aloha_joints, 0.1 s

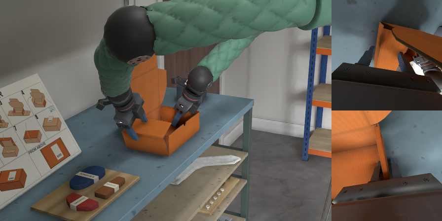R joints 78 16 -115 94 41 -60 85, 777 91 23, 49 6 -87, 25 -97 7, 23. L joints 82 63 -113 101 112 -39 34, 721 343 90, 10 -54 -84, 21 -81 55, 65. Torso joints 857. Base. Camera -385 1430 724, 63 -69 -35, -75 -67 -2
[1.436, 1.104, -1.972, 1.765, 1.953, -0.677, 0.586, 0.59, 1.369, 0.280, -2.015, 1.642, 0.715, -1.049, 1.492, 0.20, 0.857, 0.000, 0.000, 0.000]

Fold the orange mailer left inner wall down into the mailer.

[1.520, 1.008, -2.061, 1.781, 1.742, -0.737, 0.858, 0.50, 1.364, 0.279, -2.017, 1.639, 0.699, -1.049, 1.502, 0.20, 0.857, 0.000, 0.000, 0.000]
